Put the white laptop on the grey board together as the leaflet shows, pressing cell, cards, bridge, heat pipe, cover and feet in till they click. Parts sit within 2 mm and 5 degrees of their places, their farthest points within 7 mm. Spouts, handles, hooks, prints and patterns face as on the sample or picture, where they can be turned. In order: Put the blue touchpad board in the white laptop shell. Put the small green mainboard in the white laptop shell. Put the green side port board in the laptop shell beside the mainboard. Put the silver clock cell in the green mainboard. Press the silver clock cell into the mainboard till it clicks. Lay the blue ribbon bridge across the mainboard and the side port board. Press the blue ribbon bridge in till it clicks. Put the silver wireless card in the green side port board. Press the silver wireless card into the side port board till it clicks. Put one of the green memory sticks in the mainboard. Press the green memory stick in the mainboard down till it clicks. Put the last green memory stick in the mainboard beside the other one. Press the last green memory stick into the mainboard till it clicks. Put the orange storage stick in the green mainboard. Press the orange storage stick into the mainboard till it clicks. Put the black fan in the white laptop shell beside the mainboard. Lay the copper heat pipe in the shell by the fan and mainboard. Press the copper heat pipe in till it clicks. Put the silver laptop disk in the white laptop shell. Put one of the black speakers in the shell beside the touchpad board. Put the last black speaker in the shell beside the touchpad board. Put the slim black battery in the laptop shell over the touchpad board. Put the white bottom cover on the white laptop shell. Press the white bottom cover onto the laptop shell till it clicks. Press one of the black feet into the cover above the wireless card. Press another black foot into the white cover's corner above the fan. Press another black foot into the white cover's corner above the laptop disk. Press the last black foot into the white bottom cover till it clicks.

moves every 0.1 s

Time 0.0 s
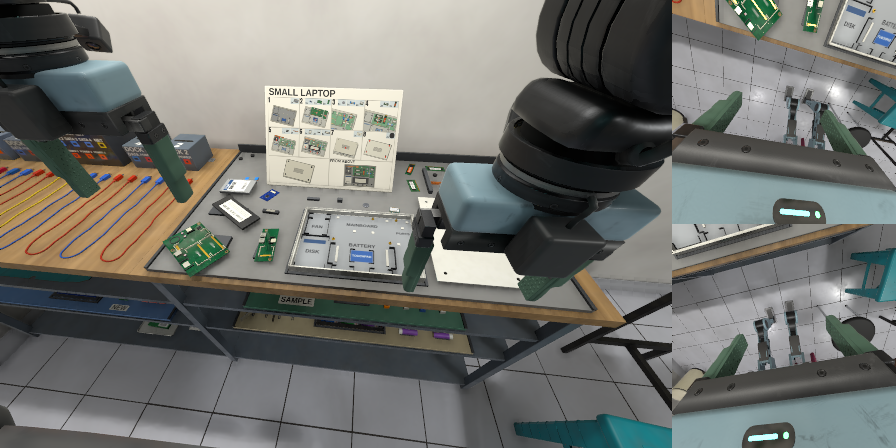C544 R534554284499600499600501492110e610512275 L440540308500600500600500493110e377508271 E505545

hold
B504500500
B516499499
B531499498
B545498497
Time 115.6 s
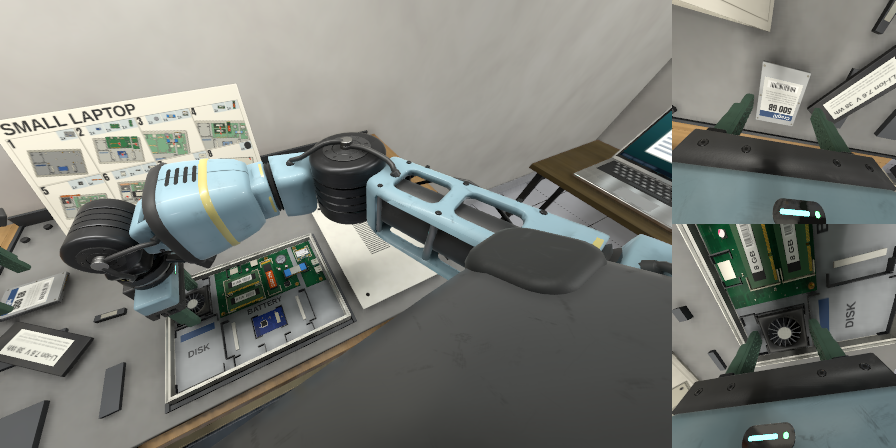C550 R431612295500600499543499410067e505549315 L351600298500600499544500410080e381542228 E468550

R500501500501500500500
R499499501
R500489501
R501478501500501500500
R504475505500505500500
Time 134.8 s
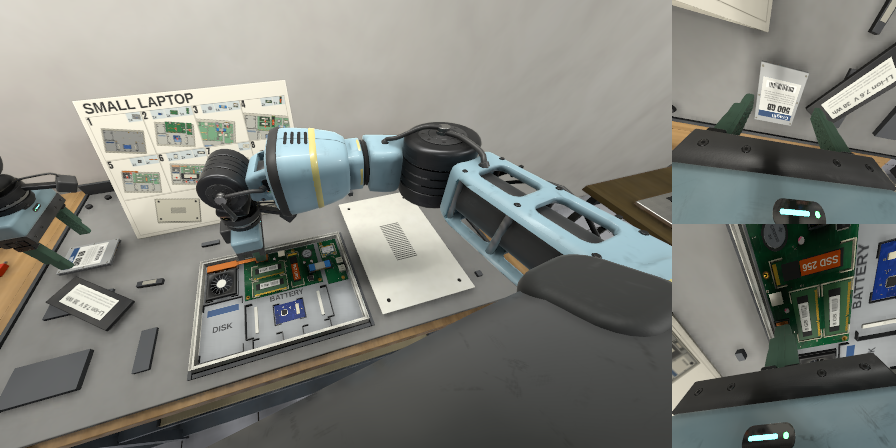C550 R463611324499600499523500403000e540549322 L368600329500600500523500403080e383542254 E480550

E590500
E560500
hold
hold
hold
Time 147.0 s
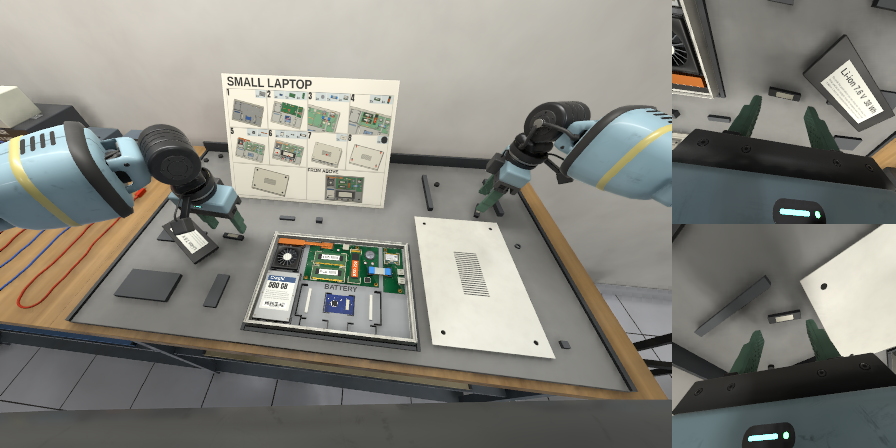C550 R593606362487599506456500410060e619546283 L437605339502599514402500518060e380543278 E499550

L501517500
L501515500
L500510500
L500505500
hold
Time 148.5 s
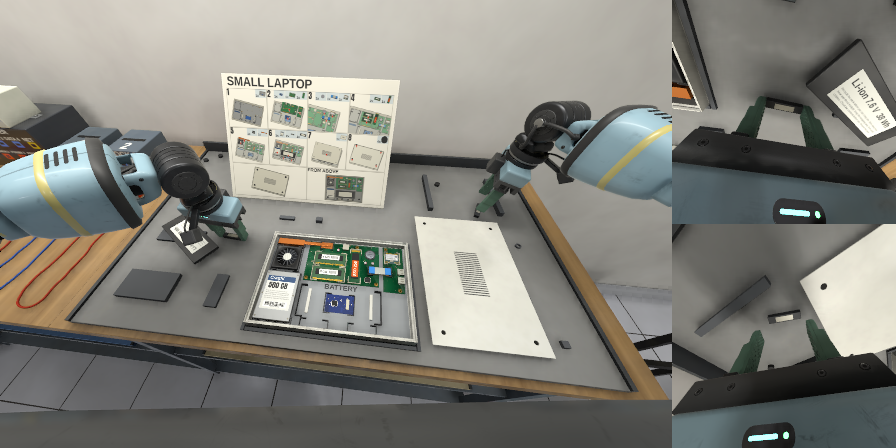C550 R593606362487599506456500410060e619546283 L437611339502599514402500517049e381545279 E499550

L500489500
L500478499
L504473496
L510476490
L522484479500499500500
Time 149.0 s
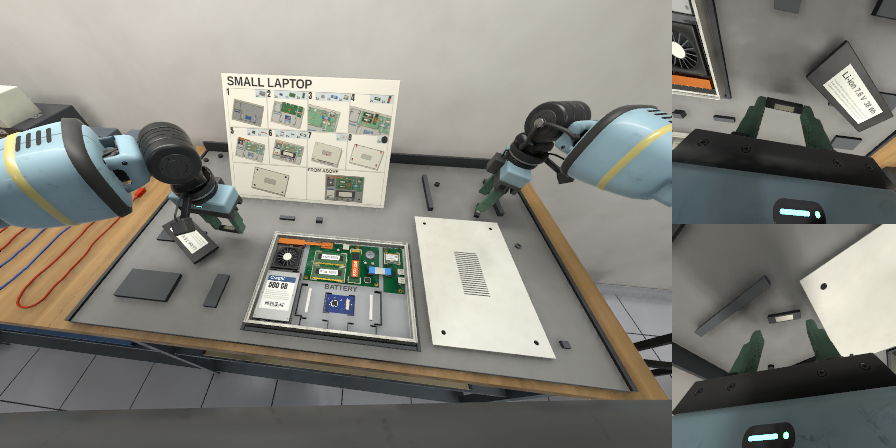C550 R593606362487599506456500410060e619546283 L439601337502599514402500517049e380541279 E499550

L534495467500498500500e505495505
L543500459500498500500e511497510
L548501455499498499500e518499515
L550501453499498499500
L549501452500498500500
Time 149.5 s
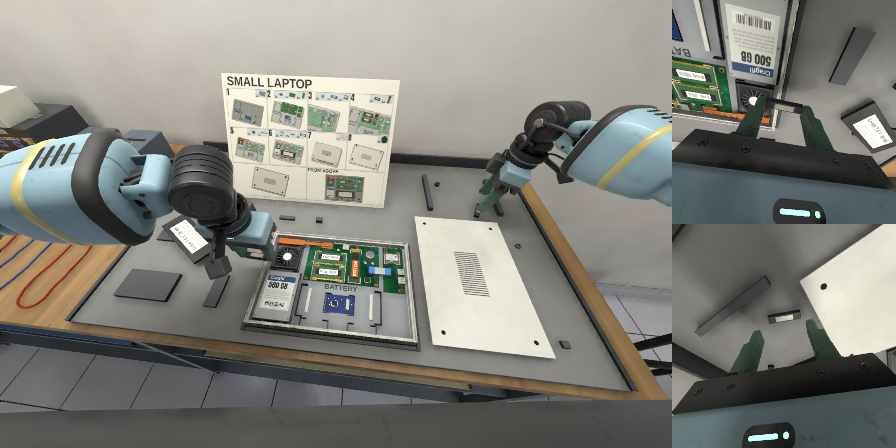C550 R593606362487599506456500410060e619546283 L459600318502599514401500514049e388540285 E499550

L549500452500497500500
L548501454
L543503459499498499500e544502521
L537505465499498499500
L525508476
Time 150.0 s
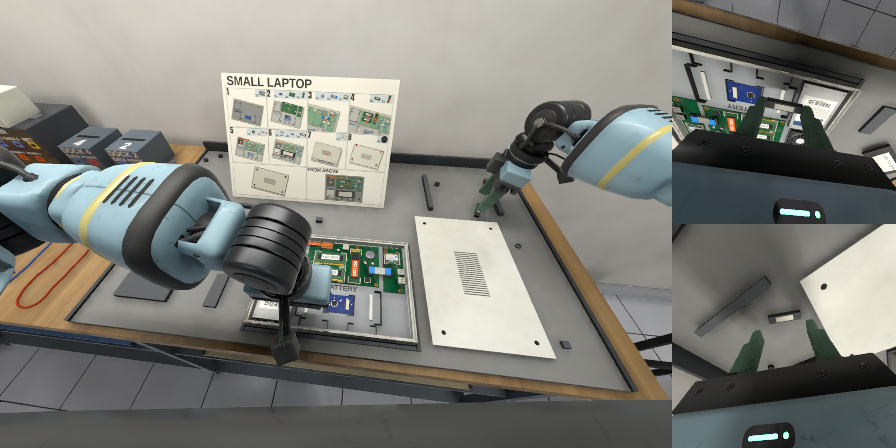C550 R593606362487599506456500410060e619546283 L486601293501599515400500510049e410542297 E499550

L513511487
L505509495
L501505499
hold
hold
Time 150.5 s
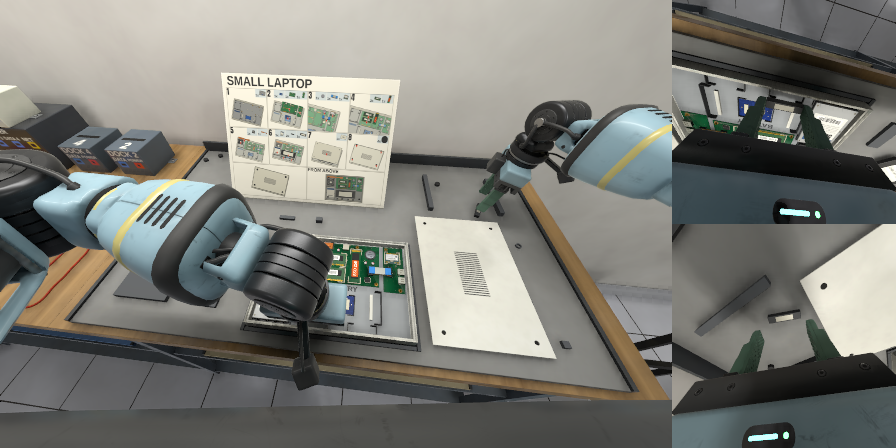C550 R593606362487599506456500410060e619546283 L490605289502599515400500509049e414545298 E499550

hold
L499501500
L499502499
L498504499
L498507499
L499509499
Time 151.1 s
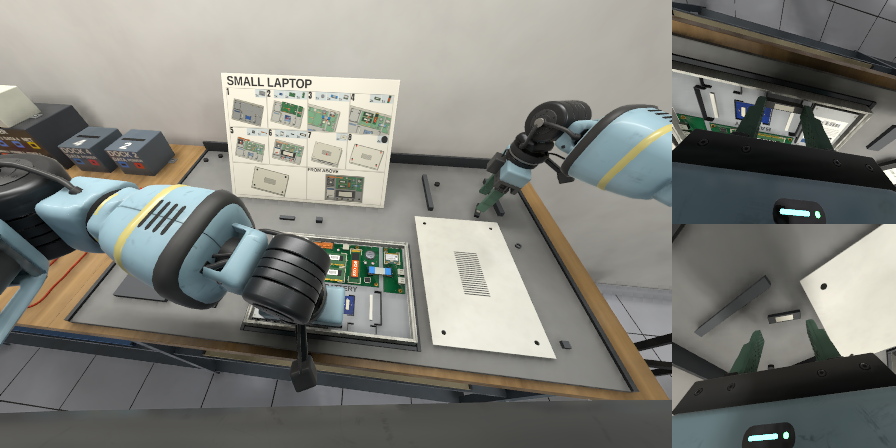C550 R593606362487599506456500410060e619546283 L489607289501599515400500509049e414546298 E499550

L500510500
L500509500
L500506500
L500503500
L500502500500499500500
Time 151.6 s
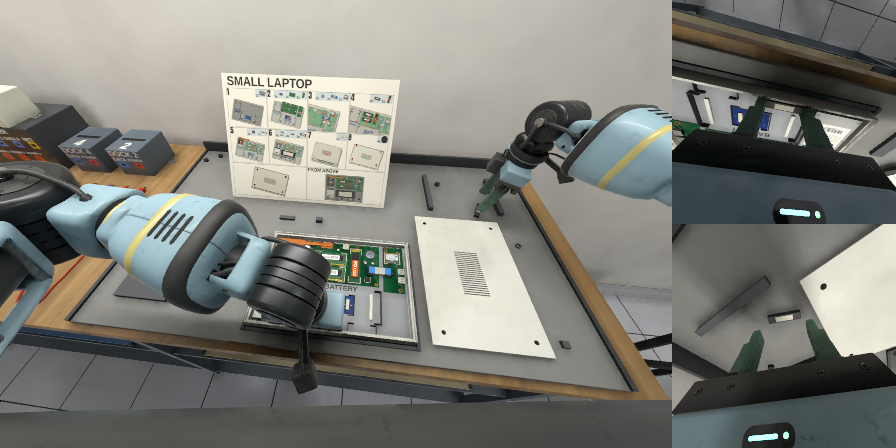C550 R593606362487599506456500410060e619546283 L489610289501599515400500509049e414548298 E499550

hold
hold
R500500499500501500500
R500500499499503500500 L500501500500500500510
R501501498499504500500 L500501500500500500505
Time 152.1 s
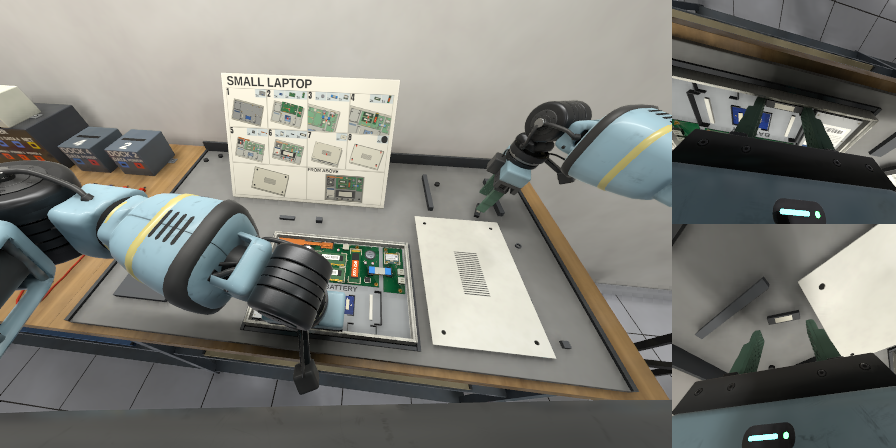C550 R593606361487599506453499412060e619546283 L489610289501599515400499509058e414548298 E499550

R501503498500503500500 L499499500
R501508499 L499491500
R500512500 L500481500
R500513500 L500476501
R500512500 L500477500
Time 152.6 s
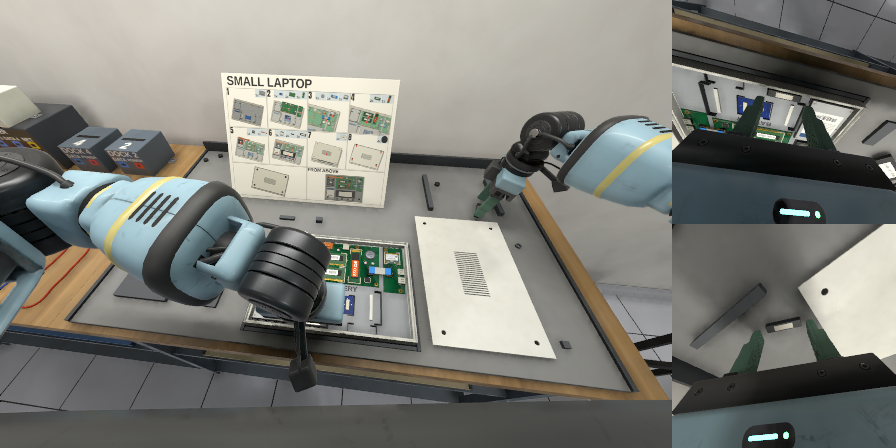C550 R594611361487599506452499412060e619548283 L489602289501599515400500509054e414544298 E499550

R500509500 L500486500
R500504500
R500501500
hold
hold
R500500500500501500487
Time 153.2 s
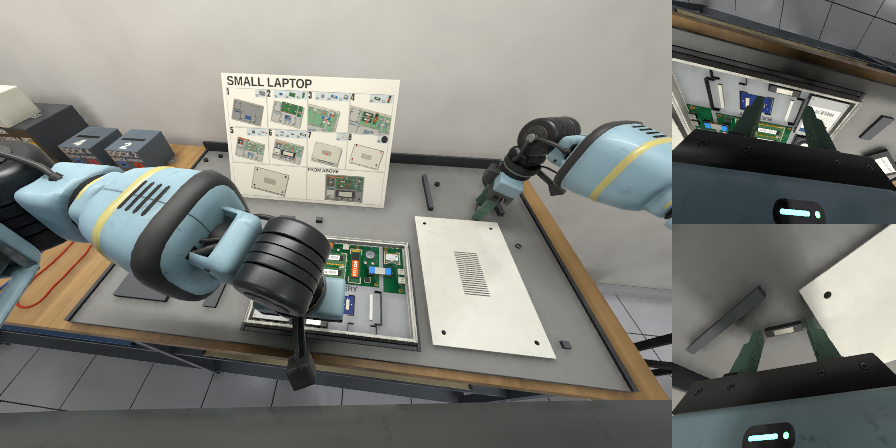C550 R594613361487599506452499413059e619549283 L489600289501599515400500509054e414542298 E499550

hold
hold
R500500500500500500495
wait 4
R500490500 L499500501500498500516
R499479499 L496499503499494499500
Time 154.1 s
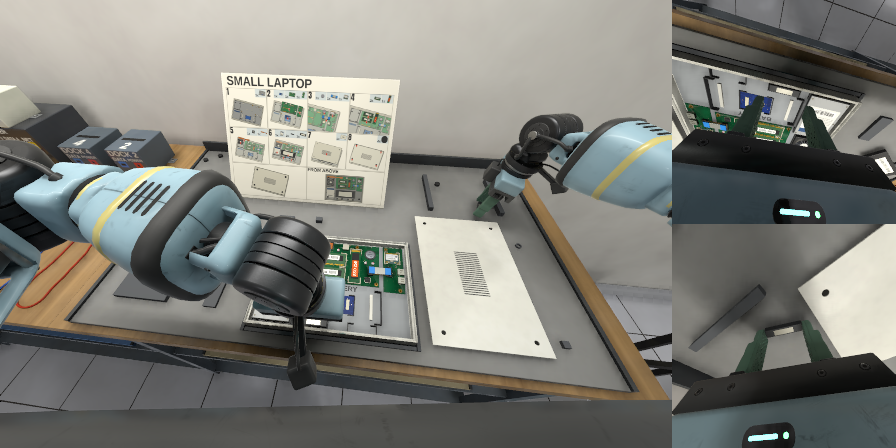C550 R593610361487599507451499413049e619548282 L489600289501599515400500506063e414542298 E499550

R496473497500501500500 L489499507499484497500
R491474492499503499500 L482499511499474496500
R480483481499508499500 L476499514498464495500e472500489
R469494471499513499500 L472499517497457495500
R460500462499517500500 L470499519497454495500
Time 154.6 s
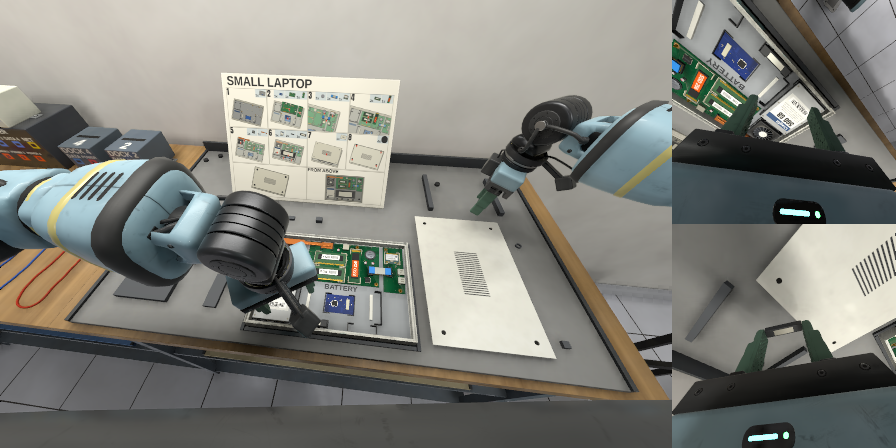C550 R585601353489599507441500419049e624544279 L479599295501599513411507455070e401543293 E499550

R454500458499519500500 L469499519498453495500
R452500456499520499500e504496496 L469499518498453495500
R451500455498520499500 L469499519498453495500
R451500456499520500500 L468499519498453496500
R451501456499520500500 L469498519498453496500e479498483
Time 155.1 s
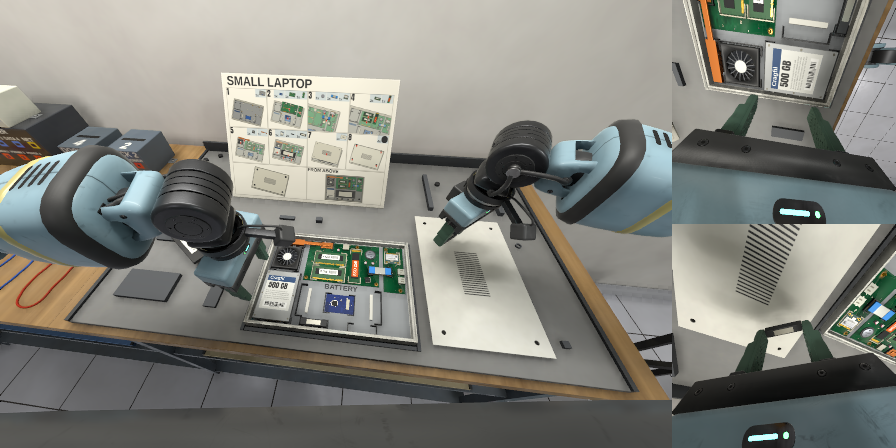C550 R557601326493599510414499449049e625543277 L460598306501600509488509401070e386546283 E499550

R452500456499520500500 L470499519498454496500e482498484
R451500455500521500500 L469499519498453497500e482500484
R451500456500521500500 L468499519497453497500e484500485
R451500456500521500500 L469498519498453497500e487499487
R451500456500520500500 L469498519498453497500e489500488
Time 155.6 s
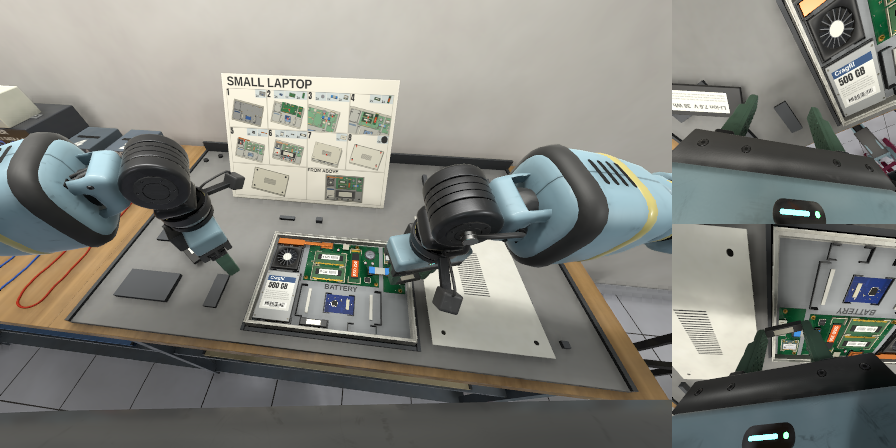C550 R531601302498599511401500484049e611544289 L443598316500600506570504429070e377545275 E499550

R453500457501520501500 L469499519498454498500e490499489
R458502461501518501500 L469499520498453498500e492499491
R465506468501515500500 L469499519499453498500e493498492
R478510480500510500500 L469498519499453499500
R488511490500505501500 L469498519498453499500
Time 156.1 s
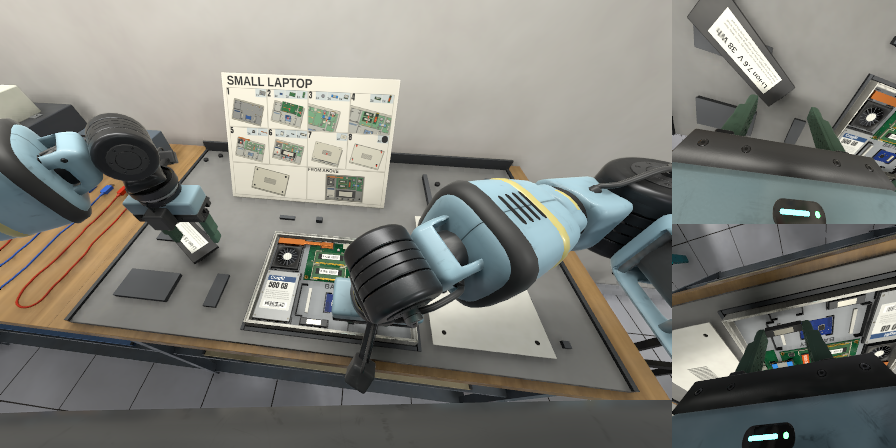C550 R513603285501599512400499510049e587548300 L426596327500600503600500509070e373544270 E499550

R496508497500502501500 L470499519498453499500
R499504499 L470500518499454500500
L473501516499461500500
L478504513499468500500e500498500
L487507508500479500500
